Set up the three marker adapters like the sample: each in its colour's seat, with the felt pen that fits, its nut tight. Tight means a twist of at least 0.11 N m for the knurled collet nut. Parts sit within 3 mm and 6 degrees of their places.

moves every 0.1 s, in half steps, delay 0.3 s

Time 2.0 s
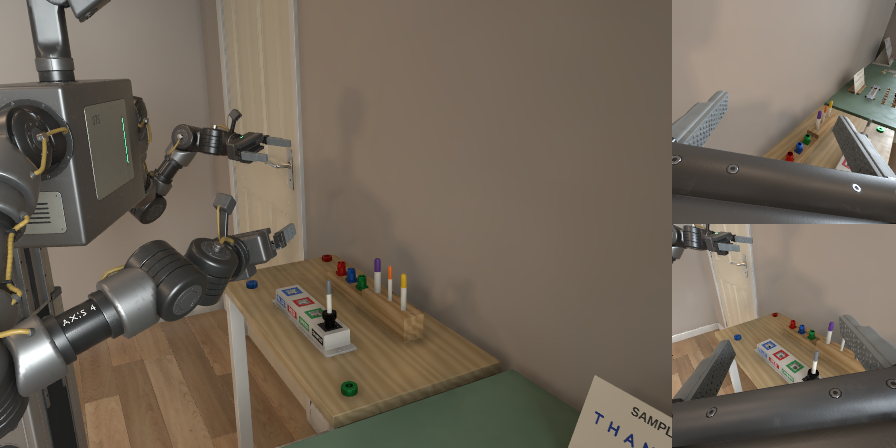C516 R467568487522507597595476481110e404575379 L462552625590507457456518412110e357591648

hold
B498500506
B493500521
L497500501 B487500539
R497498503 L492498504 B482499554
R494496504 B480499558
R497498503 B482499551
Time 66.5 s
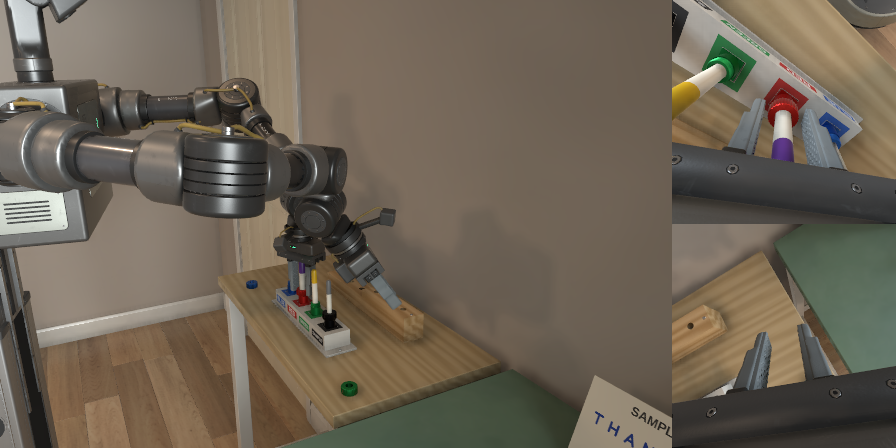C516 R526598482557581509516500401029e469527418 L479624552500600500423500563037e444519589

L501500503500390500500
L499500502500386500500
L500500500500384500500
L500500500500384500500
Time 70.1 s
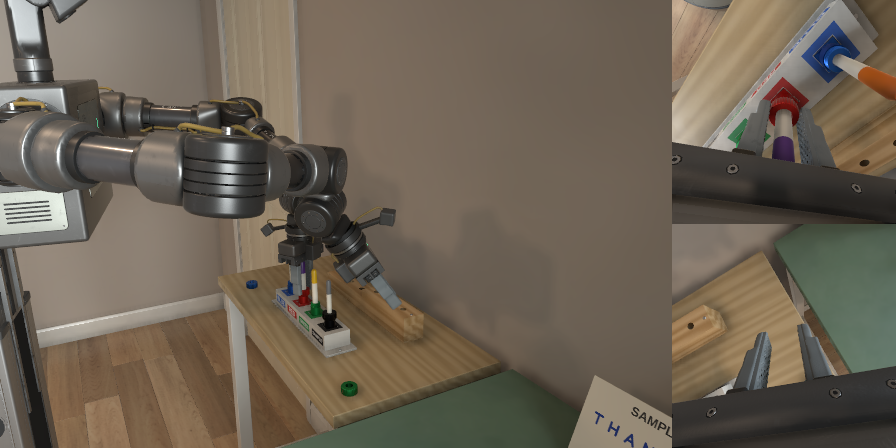C516 R526598482557581509516500401029e469527418 L480623552500600500564500577029e443529594

R480522497496476516500 L500502500500618500500
R477526494495472519500 L498500499500616500500e501484492
R475528493492470521500 L498500499500614500500e502498501
R474530495492470521500 L500500500500614500500e500504500
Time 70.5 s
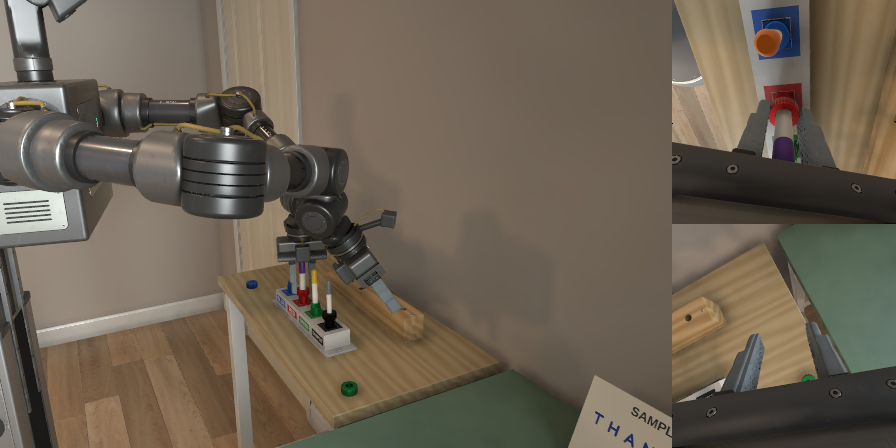C516 R525600482553584512522500402045e468527417 L480623552500600500600500505029e444522591

R474530495491470518500 L500500500500616500500
R473528492491470518500 L500500500500616500500e501498498
R474528490489470519500 L500500500500616500500e502504505
R476528491487470519500 L500500500500616500500e502506507
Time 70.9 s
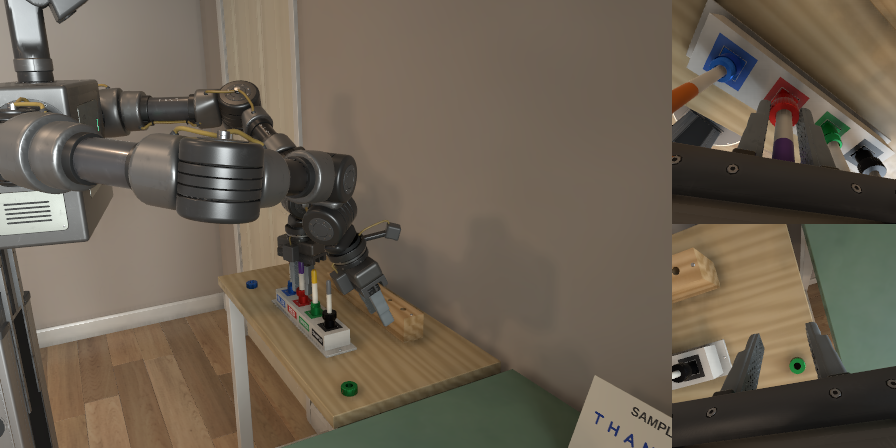C516 R520606480538591517542500409045e467528416 L480623552500600500570500429029e444520590

R475526493488470517500 L500500500498616499500e500502506
R474528490486470516500 L500500500498616499500e499502504
R476526489486472516500 L500500500500614500500e502498501
R476528489484470515500 L500500500500616500500e501502503
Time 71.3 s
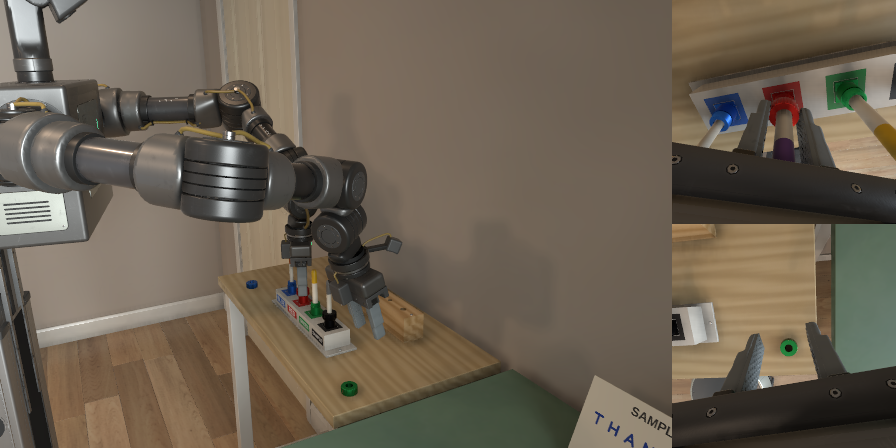C516 R514613479519597515563500422045e469528420 L480624552500600501484501401029e444520590

R478528490484470513500 L500500500500616500500e501500503
R480532491483472511500 L500502500500616500500e501496498
R484534492486480508500 L500500500500616500500e502496501
R486538493492488505500 L500500500500614500500e501500503
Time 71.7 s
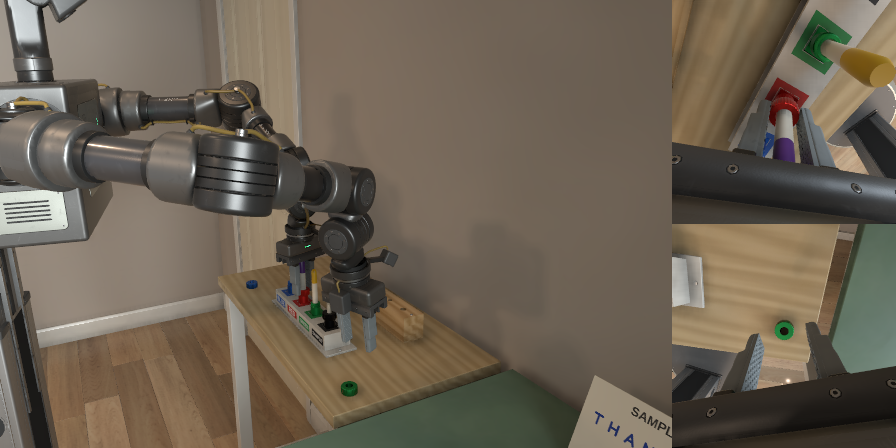C516 R510618477507599509576500435045e471528425 L480624552500600500422500438029e444520590

R489536496 L500500500500614500500
R494528498 L498500499500608500500e500482489
R498516499 L498500499500570500500
R500504500
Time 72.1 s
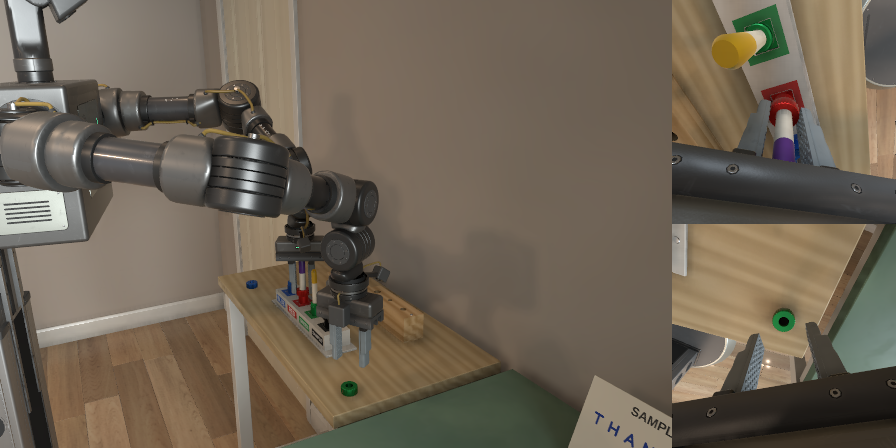C516 R506625475500600500585500448045e473531431 L480624552501600500401500516029e444520590

hold
L500500500500500500500
hold
hold
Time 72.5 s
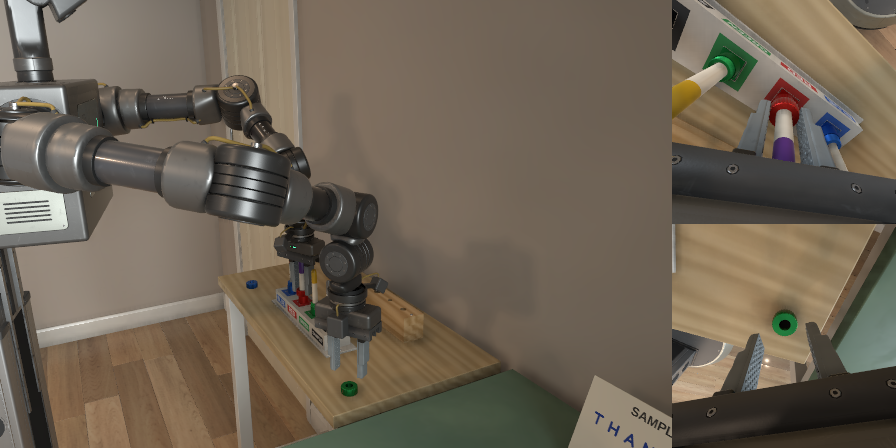C516 R505629474500600500586500448045e473533431 L480624552501600500422500563029e444517589

L500500500500500500508
hold
hold
hold
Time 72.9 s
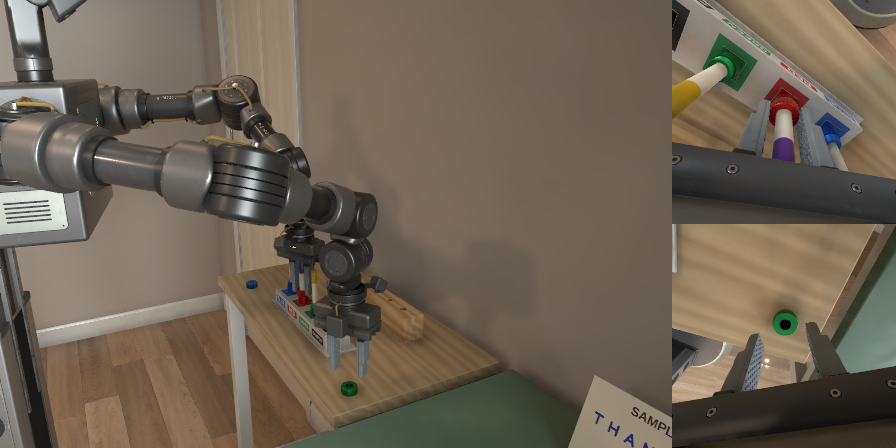C516 R505629474500600500586500448045e473533431 L480624552501600500422500563029e444517589

L500500500500492500500
L499500502500454500500
L499500502500412500500
L498500499500390500500
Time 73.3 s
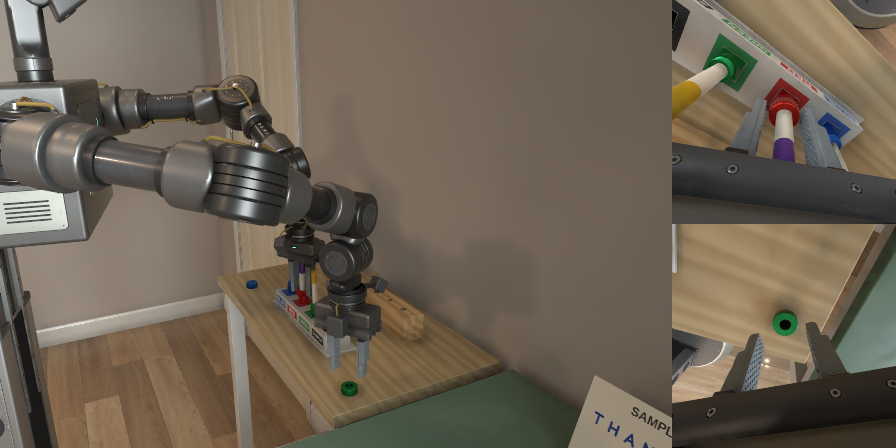C516 R505629474500600500586500448045e473533431 L480624552501600500422500563037e444517589

L500498500500384500500
L500500500500384500500
L500500500500384500500
L500500500500384500500
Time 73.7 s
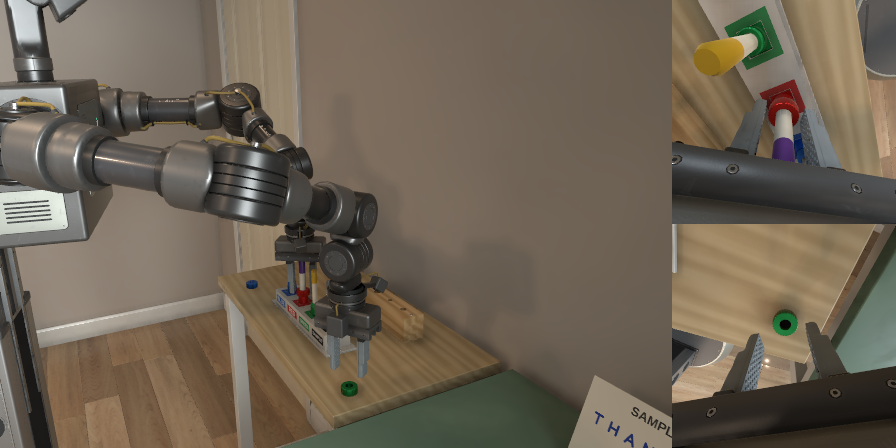C516 R505629475500600500586500448045e473533431 L479624552500600500400500505037e444521591

L499500502500384500500
L497500501500384500500e501516504
L500500500500386500500e500500500
L501498498500386500500
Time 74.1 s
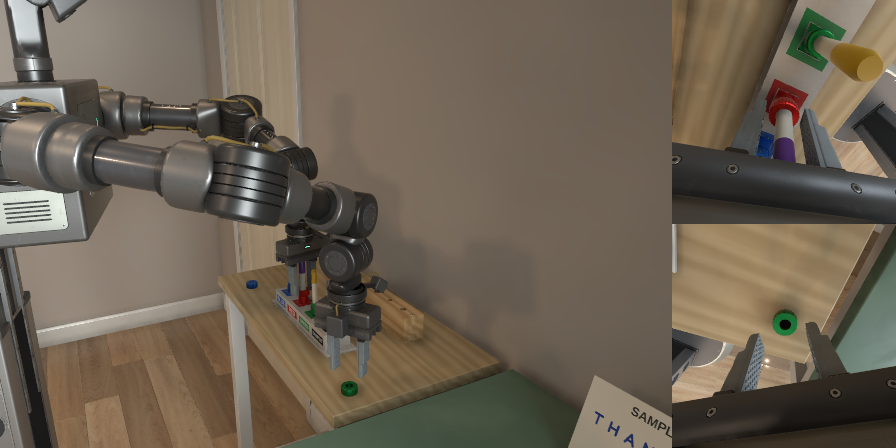C516 R505629475500600500586500448045e473533431 L480624552500600500438500422037e443530594

L501498498500384500500e501498498
L497500501500384500500e503494499
L499500502500384500500e503498499
L500500500500386500500e500502500
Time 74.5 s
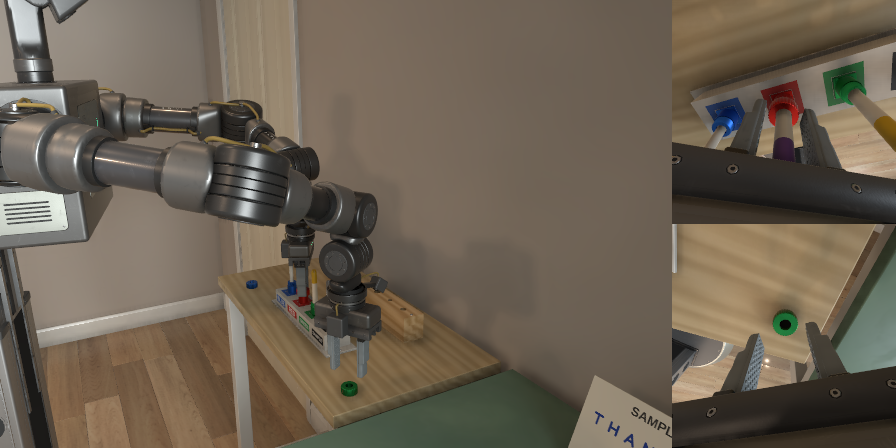C516 R505629474500600500586500448045e473533431 L480623552500600500506500400037e443530594

L500500500500386500500e499504502
L498500499500384500500e503502499
L500500500500384500500e500496500
L500498500500384500500
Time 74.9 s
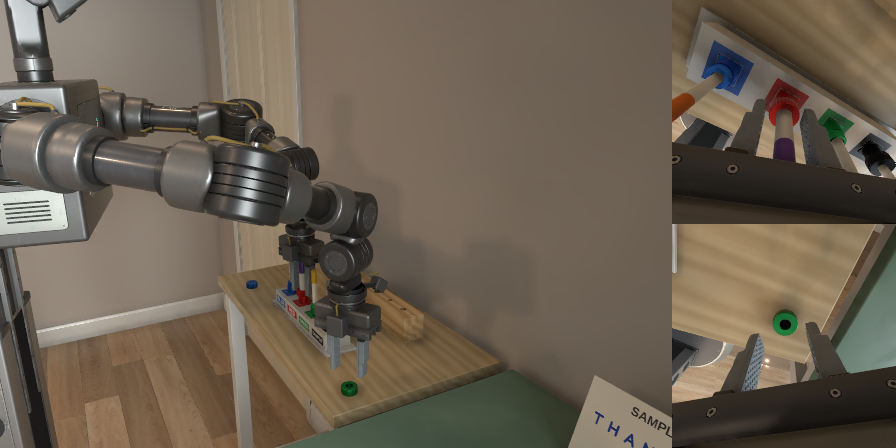C516 R505629475500600500586500448045e473533431 L480624552500600500584500446037e443530594

L500498500500384500500e499502502
L499500502500384500500e500492500
L500498500500386500500e500498500
L498500499500386500500e500502500
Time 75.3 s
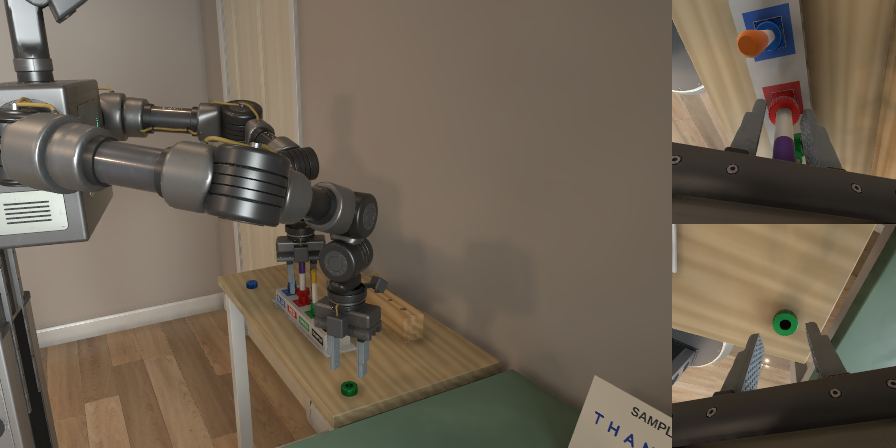C516 R505629474500600500586500448045e473533431 L480623552500600500599500517037e443531595

L500500500499392502500e501496496
L500500500499432502500
L500500500500472500500
hold
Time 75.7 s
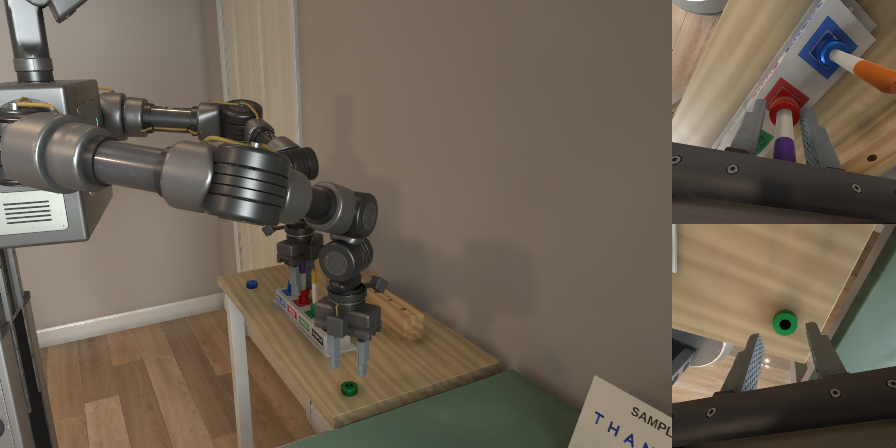C516 R505629475500600500586500448045e473533431 L479624552500600500547500588037e443530594

L499500502500500500489
hold
hold
hold
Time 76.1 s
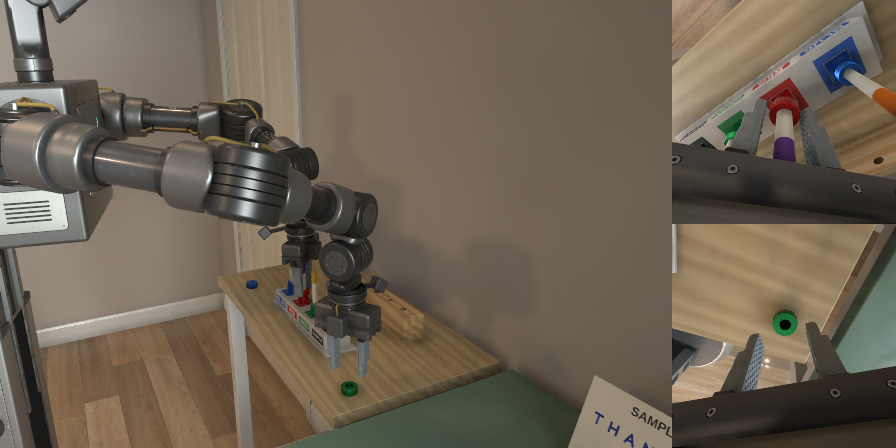C516 R505629475500600500586500448045e473533431 L480624552500600500535500594037e443530594

L500498500500508500500
L500500500500546500500e503482492
L500500500500590500494
L498500499500612500500
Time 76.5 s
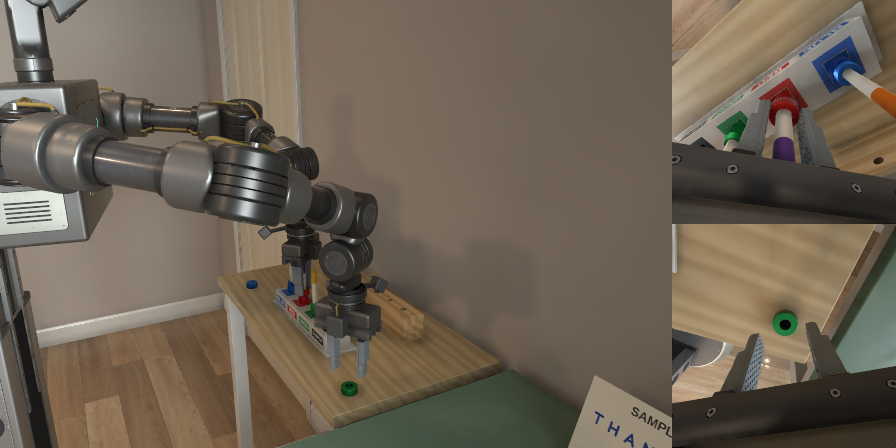C516 R505629475500600500586500448045e473533431 L480624552500600500536500593029e443530595

L498500499500616500500
L498500499500614500500e501470485
L498500499500616500500
L498500499500616500500e502480490
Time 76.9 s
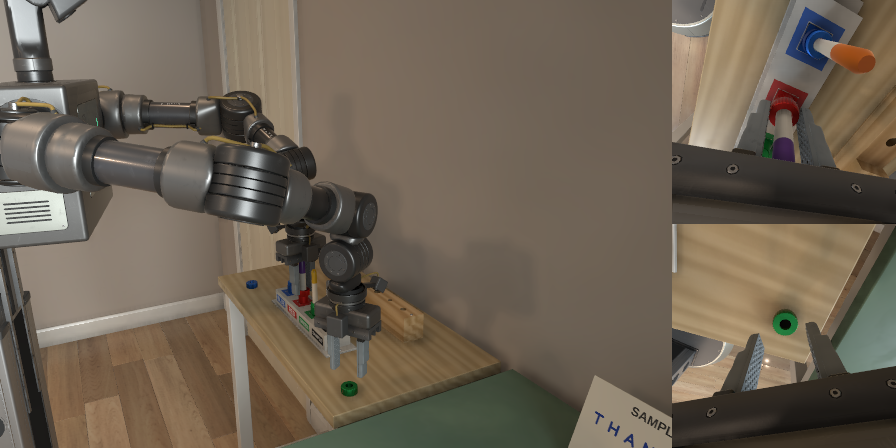C516 R505629474500600500586500448045e473533431 L480624552500600500584500554029e444526593

L498500499500616500500e501496498
L500500500500616500500e502500501
R500500500 L500502500500616500500e501500498
R500508500 L498500499500614500500e500502500
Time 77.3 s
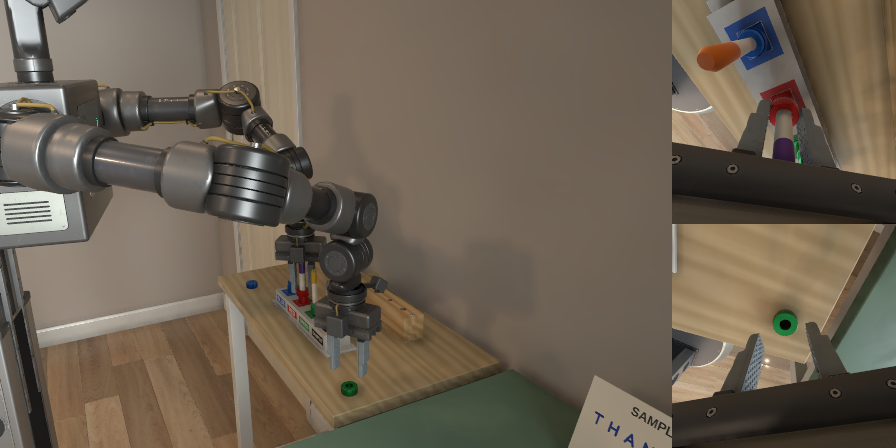C516 R505629474500600500586500448045e473533431 L480624552500600500597500474029e444520590

R500518500 L498500499500614500500e498506499
R500530500 L500502500500616500500e501502503
R499538497 L500502500500616500500e502498501
R499536497 L500502500500616500500e501498498
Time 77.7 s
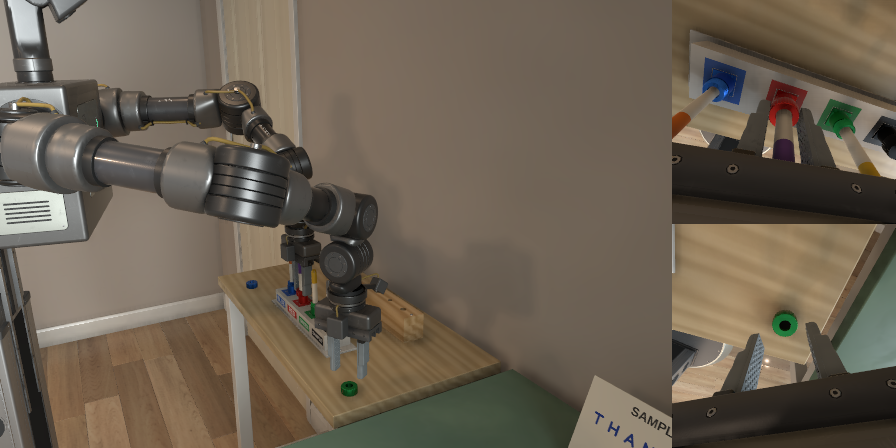C516 R505630474500600500586500448045e473534431 L479624552500600500545500411029e444520590

R500524500500500500482 L500502500500616500500e499502497
R500512500 L500502500500616500500e499506502
L500502500500614500500e501502503
L500502500499614502500e502500501
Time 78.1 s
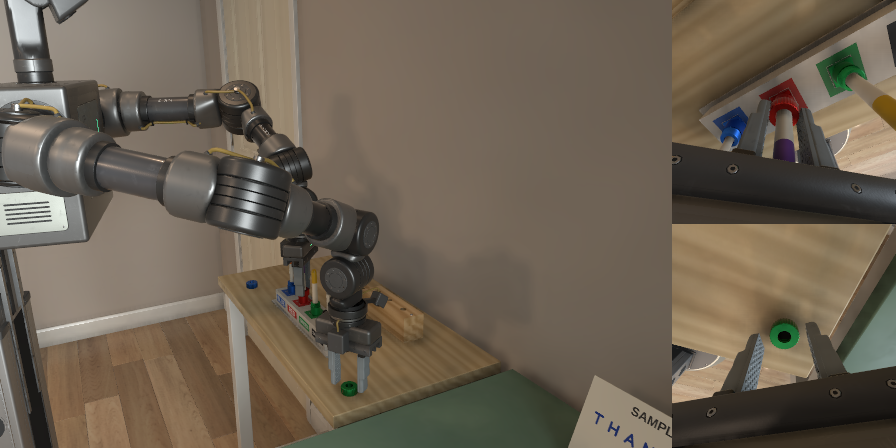C516 R505638474500600500586500448043e473539433 L480624552500600501454501411029e444520590

L500502500499616502500e502500501
R500500500500500500496 L500500500500616500500e502500505
R500500500 L500500500498618499500e500500506
L499500502500618500500e501498503
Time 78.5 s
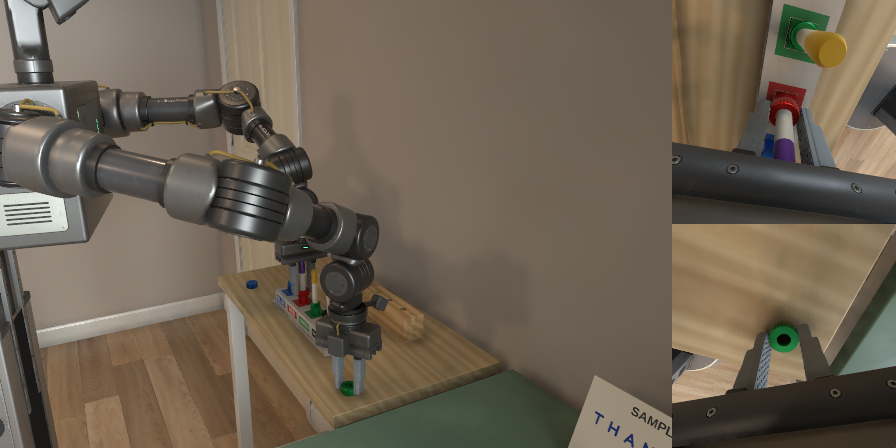C516 R505638474500600500586500448030e473539433 L480624552500600501407500464029e444520590

L499500502500610500500
L498500499500572500500
hold
L498500499
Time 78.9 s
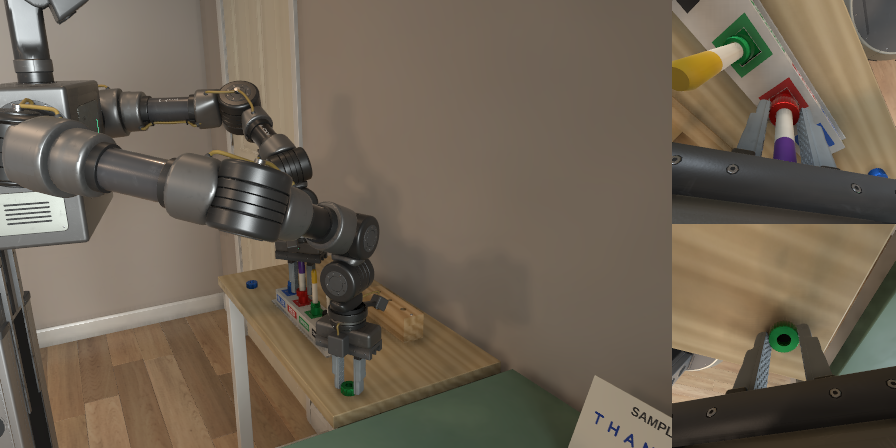C516 R505638474500600500586500448029e473539433 L480624552501600500411500545029e444520590

hold
L498500499500502500516
hold
hold
L500500500
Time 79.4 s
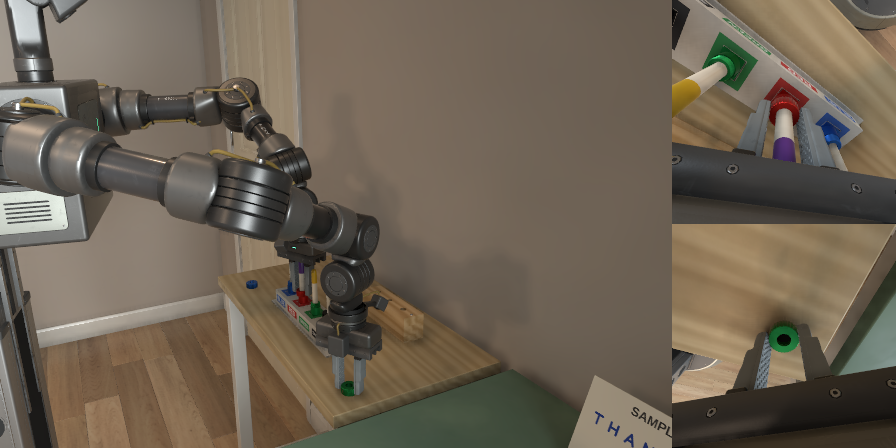C516 R505638474500600500586500448029e473539433 L480624552500600500422500562029e444519589

R500496500500498500500 L502498501
R500484500500490500500 L500488500500492500500
R500470500500482500500 L499474502500480500500
R497452501500472500500 L499450502500462500500
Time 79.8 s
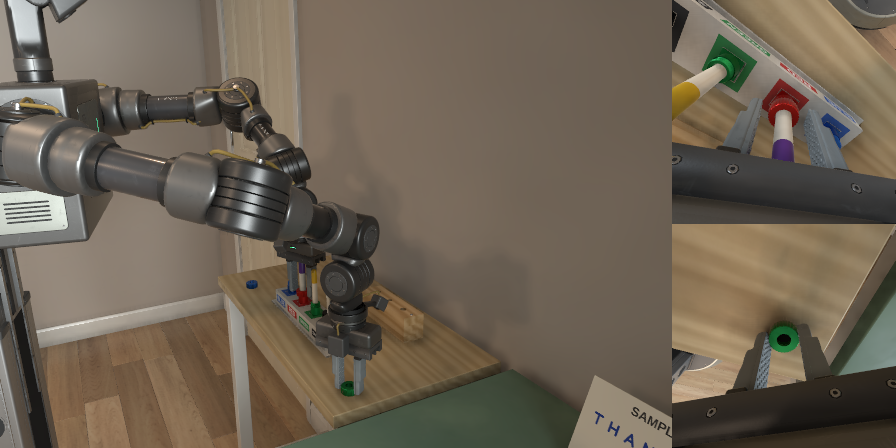C516 R505638474500600500586500448029e473539433 L480624552501600500422500563045e444519589

R496442505500466500500 L500428500500448500500
R495436513500462500500 L500420500500442500500
R496438518500462500500 L497426503500444500500
R495442526500462500500 L491442518500448500500
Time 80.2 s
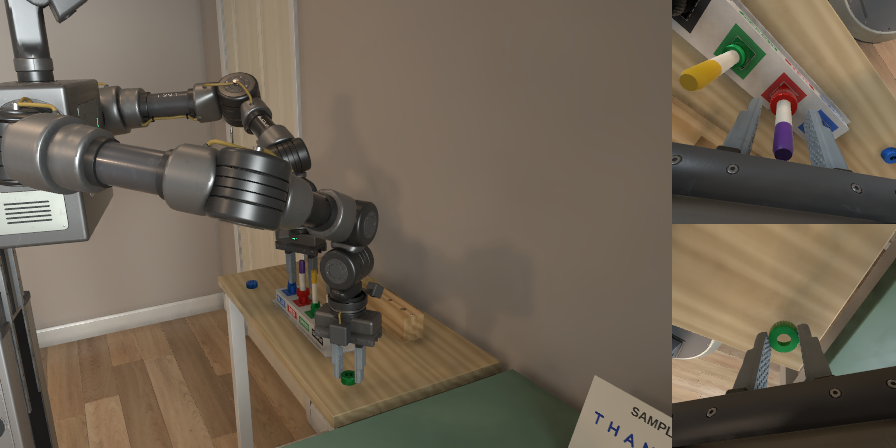C516 R505629475500600500594500465029e473532431 L480614552501600500409500542045e443513592

R492446533500462500500 L484458539497450501500
R489450541500462500500e508460524 L472476564491442501500e496492541
R487454548499462502500e509452535 L465486583484430498500e468510633
R485462552499462502500e508452541 L461492590479424494500e453524659
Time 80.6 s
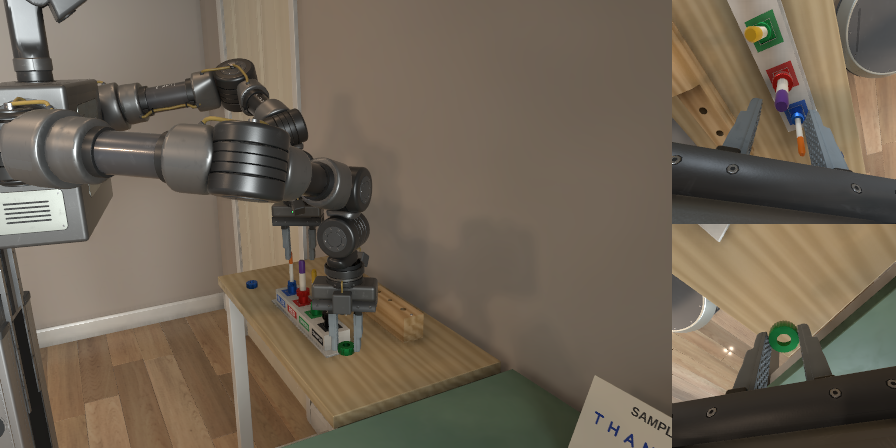C516 R504618478500600500599500489029e474526432 L478602554501600500400501508045e442507596

R484468556500462500500e507460545 L461496596477422492500
R483472558500462500500e506470543 L464498593481424489500
R484476556500462500500e506480543 L465498591483424488500
R484480556500462500500 L465500590484424486500
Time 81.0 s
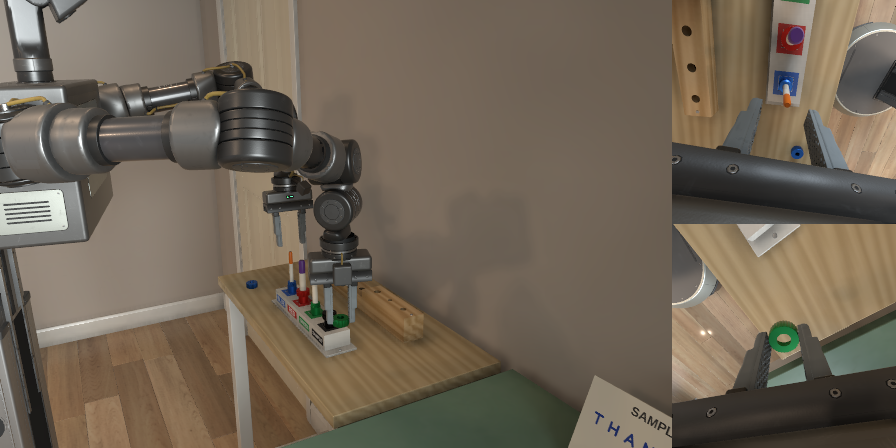C516 R501608490500600500598500520029e476515441 L470599574507599488412501453045e432509628

R483480558500462500500 L466500592487424484500
R484480560500462500500 L466500598490422481500
R484480562500462500500 L466498600492424480500
R483482560502462501500 L463498601495424479500
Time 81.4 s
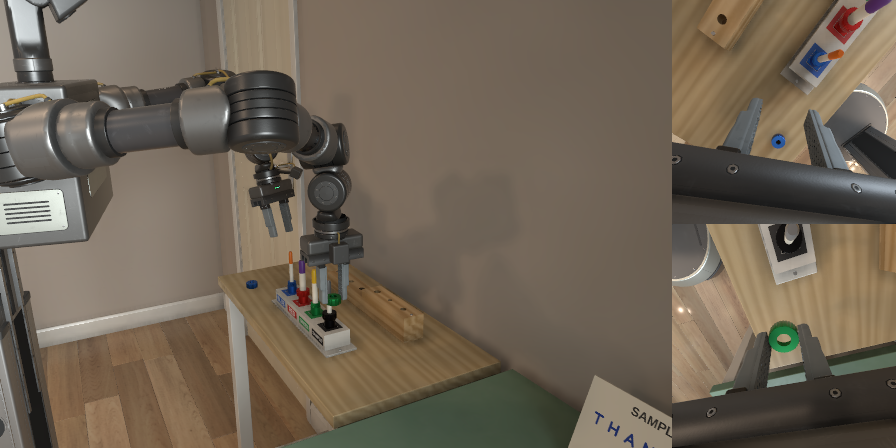C516 R498604500500600500590500544029e476512448 L464599591523596485445500417045e420512647

R483482558502462501500 L466498600499424478500e443500539
R485482558500462500500 L468498595503428480500
R485482558500462500500 L469498585504436482500
R484484560500462500500 L476498566502452488500
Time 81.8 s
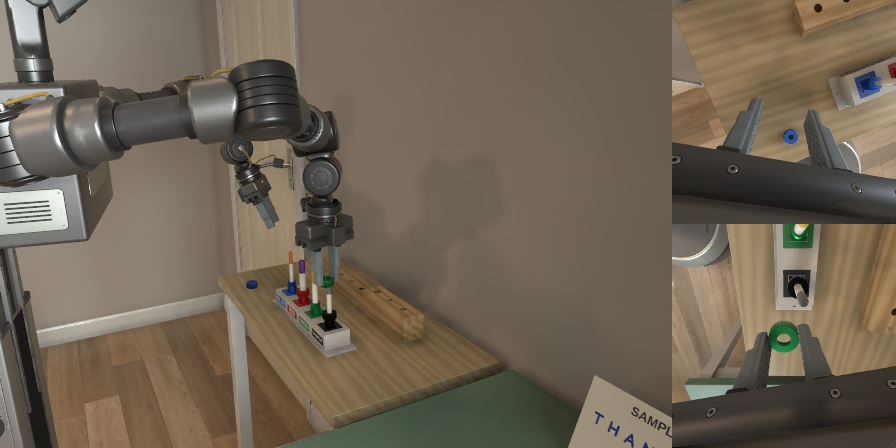C516 R494600513500600500574500567029e477508458 L456599612542591499497500400045e402516663

R484490562500464500500 L484500543503470492500
R482498561500472500500 L494500521503484497500
R484508556500480500500
R490518539
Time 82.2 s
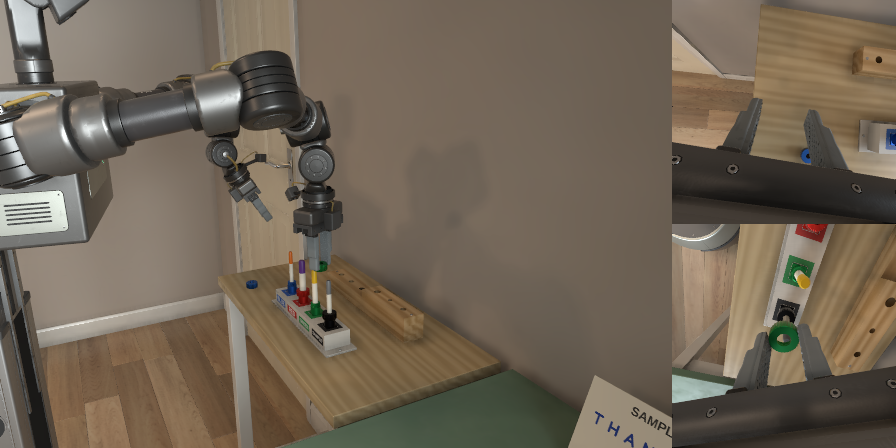C516 R491597528500600500550500586029e475505473 L450599629549585520539499408045e395516667

R495522519
R497514508
hold
hold
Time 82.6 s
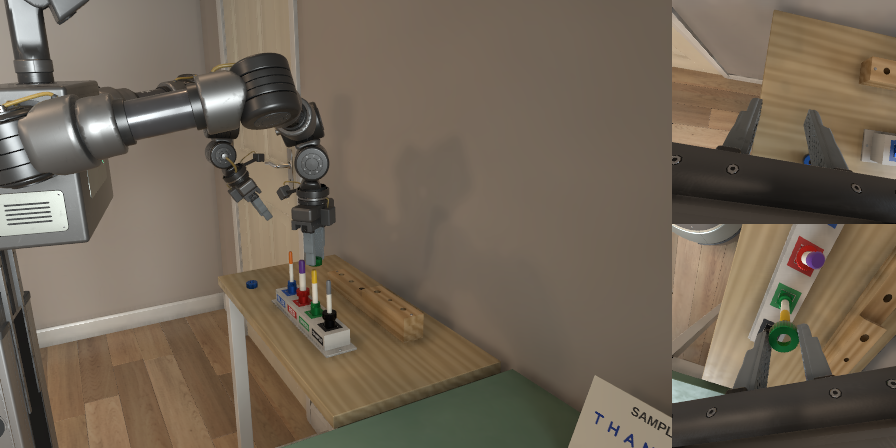C516 R488600536500600499542501591029e473507482 L450599630548585522541500409045e397515666

hold
R500508500
R498518499
R498526499
R501532498
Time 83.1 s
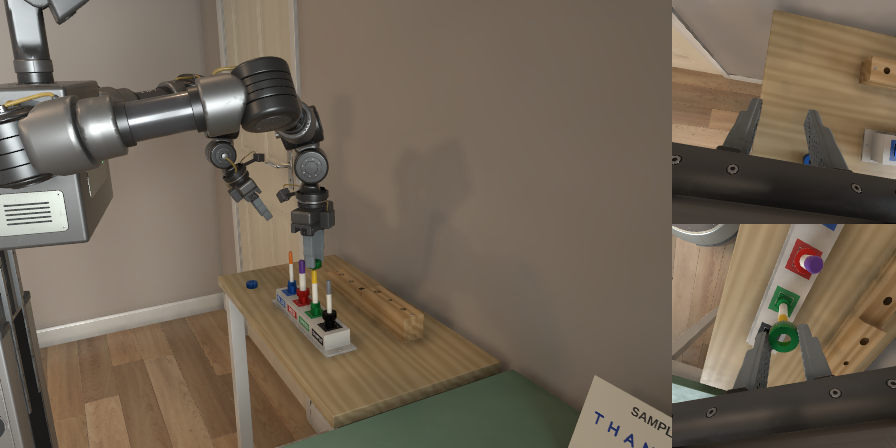C516 R488600536500600500543500590029e473507482 L450599629548585522541500409045e397515666

R501542498
R500552500
R500558500
R500556500
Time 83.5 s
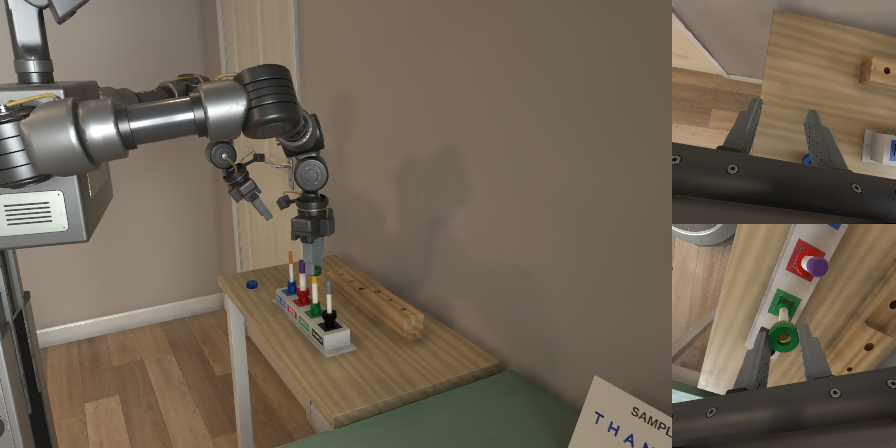C516 R488605536500600500543500590029e474511483 L450599629548585522541500409045e397515666

R500544500
R498530499
R500520500
R500516500
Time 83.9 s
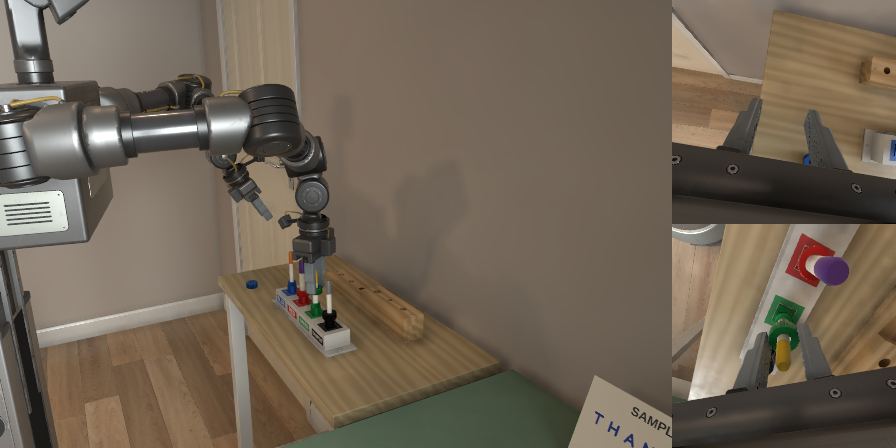C516 R488617536500600500543500590029e474519484 L450599629548585522541500409045e397515666

R500510500
hold
hold
hold
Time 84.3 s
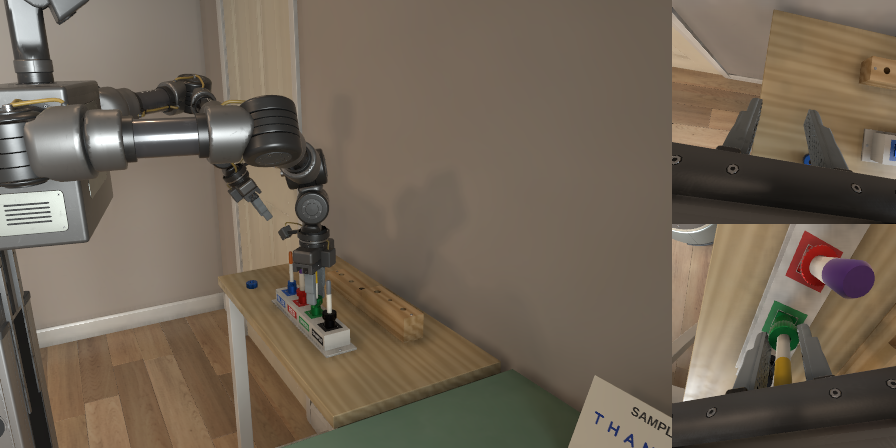C516 R488622536500600500543500590029e474523485 L450599629548585522541500409045e397515666

hold
R499502497500546500500
R499502497500592500500
R501502498500614500500
R501502498500616500500
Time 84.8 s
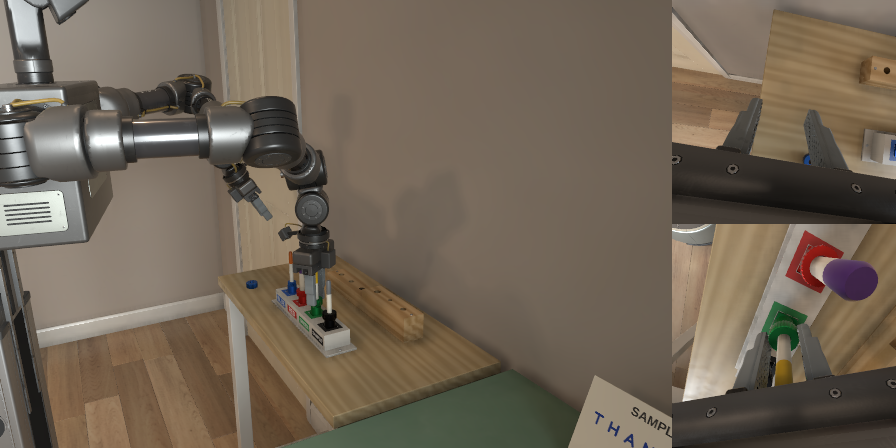C516 R488622536500600500543500590029e474523485 L450599629548585522541500409045e397515666

R499502497500618500500e501522492
R499502497500618500500e500510494
R499502497500616500500e501502498
R498502499500614500500e500504500
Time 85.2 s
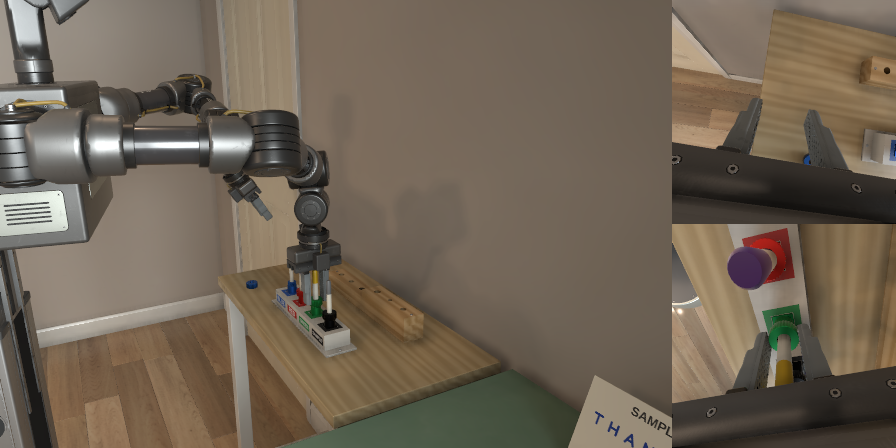C516 R488622536500600500592500539029e474528483 L450599629548585522541500409045e397515666

R498502499500616500500e501498504
R498502499500616500500e501502504
R498502499500616500500e501500504
R500502500499616502500e499498504 L500498500
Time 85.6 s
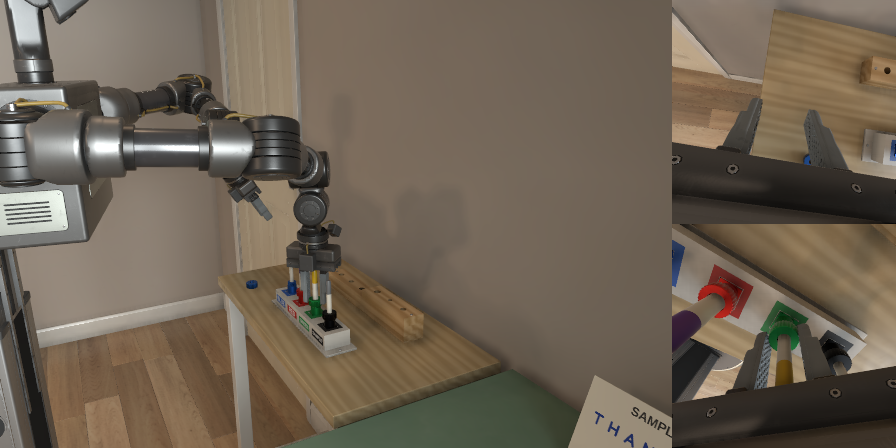C516 R488622536500600500591500458029e475529482 L450599630548585522541500409045e397515666

R500502500499616502500e499500504
R498502499500614500500e501504503
R498502499500616500500e501506498
R500502500500616500500e501502504
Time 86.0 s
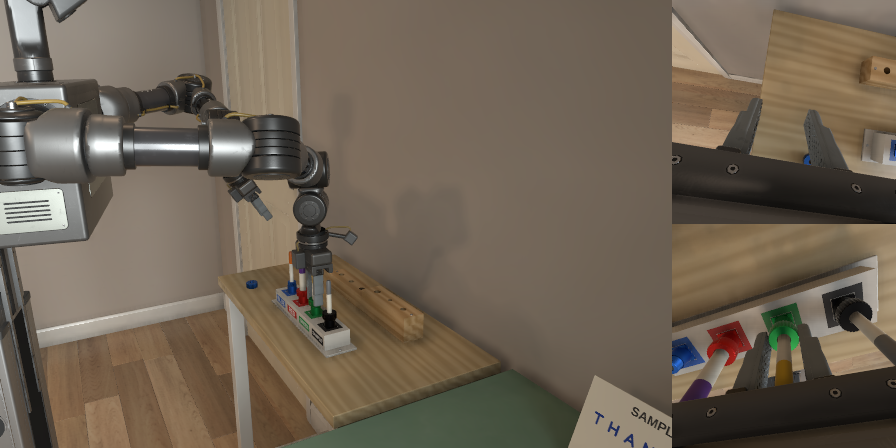C516 R488622536500600500528500404029e474529483 L450599629548585522541500409045e397515666

R500502500499614502500e499498504
R500502500499616502500e498502499
R500502500500618500500e499500497
R500502500500616500500e500502500
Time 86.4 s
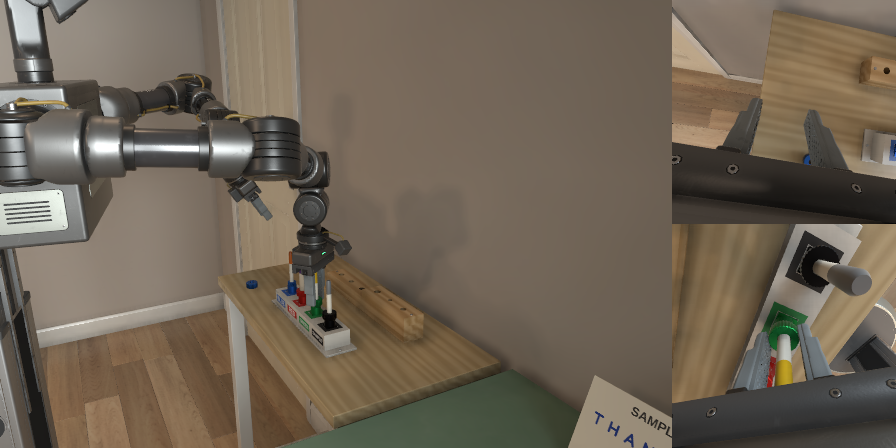C516 R488623537500600500448500415029e474529483 L450598629548585522541500409045e397515666

R500502500500616500500e501500504
R500502500500614500500e501500504
R500502500500616500500e500504500
R500502500500608500500e499498502
